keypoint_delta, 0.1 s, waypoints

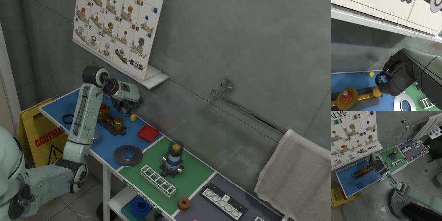R -66 839 1010, -6 96 28, 95 -3 30, 41, tips 19 23 149, 31 82 150, 8 83 150, -13 52 68. Camera 988, 8 64 76, 99 -12 0

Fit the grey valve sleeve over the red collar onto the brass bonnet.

R439499542513503488484504486t501514498i499492498m500493498r500500500
